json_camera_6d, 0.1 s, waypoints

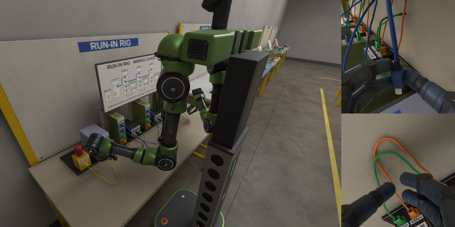R 176 -6 1486, -42 68 60, -84 -3 -55, 6, tips 0 -12 146, 12 11 146, -12 11 147. L -323 219 1004, 28 6 96, -40 91 6, 9, tips 0 13 145, 12 -14 146, -12 -12 147. Base. Camera 843, 5 -87 -50
{"right": {"position": [0.176, -0.006, 1.486], "rotation": [0.349, 0.736, -0.580, -0.837, -0.033, -0.546], "gripper": 0.006, "thumb": [0.000, -0.012, 0.146], "index": [0.012, 0.011, 0.146], "middle": [-0.012, 0.011, 0.147]}, "left": {"position": [-0.323, 0.219, 1.004], "rotation": [0.872, 0.400, -0.280, -0.402, 0.914, 0.056], "gripper": 0.009, "thumb": [0.000, 0.013, 0.145], "index": [0.012, -0.014, 0.146], "middle": [-0.012, -0.012, 0.147]}, "base": [0.000, 0.000, 0.000]}

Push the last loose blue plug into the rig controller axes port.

{"right": {"position": [0.176, -0.006, 1.485], "rotation": [0.352, 0.732, -0.584, -0.839, -0.030, -0.544], "gripper": 0.006, "thumb": [0.000, -0.012, 0.146], "index": [0.012, 0.011, 0.147], "middle": [-0.012, 0.011, 0.146]}, "left": {"position": [-0.337, 0.216, 1.018], "rotation": [0.904, 0.348, -0.248, -0.245, 0.898, 0.365], "gripper": 0.000, "thumb": [0.000, 0.001, 0.140], "index": [0.012, -0.006, 0.143], "middle": [-0.012, 0.000, 0.142]}, "base": [0.000, 0.000, 0.000]}
